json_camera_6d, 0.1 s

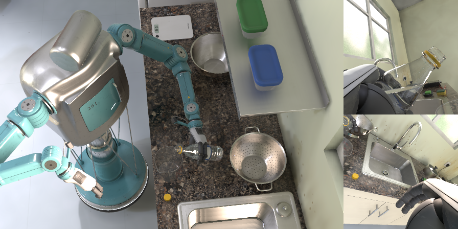R -303 278 1545, 1 50 86, 88 41 -25, 56, tips 15 11 124, 24 82 125, 6 82 125. L 98 190 1738, -17 98 7, -53 -15 84, 24, tips 16 -32 122, 21 -79 125, 4 -63 122. Camera 2658, -1 -50 -86
{"right": {"position": [-0.303, 0.278, 1.545], "rotation": [0.483, -0.760, 0.435, 0.876, 0.412, -0.251], "gripper": 0.056, "thumb": [0.015, 0.011, 0.124], "index": [0.024, 0.082, 0.125], "middle": [0.006, 0.082, 0.125]}, "left": {"position": [0.098, 0.190, 1.738], "rotation": [-0.834, -0.100, -0.542, -0.526, -0.152, 0.837], "gripper": 0.024, "thumb": [0.016, -0.032, 0.122], "index": [0.021, -0.079, 0.125], "middle": [0.004, -0.063, 0.122]}}

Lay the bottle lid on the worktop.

{"right": {"position": [-0.303, 0.278, 1.545], "rotation": [0.483, -0.760, 0.435, 0.876, 0.412, -0.251], "gripper": 0.055, "thumb": [0.015, 0.012, 0.124], "index": [0.024, 0.082, 0.125], "middle": [0.007, 0.082, 0.125]}, "left": {"position": [0.101, 0.190, 1.739], "rotation": [-0.888, -0.037, -0.458, -0.449, -0.147, 0.881], "gripper": 0.009, "thumb": [0.017, -0.046, 0.117], "index": [0.021, -0.074, 0.125], "middle": [0.004, -0.060, 0.122]}}
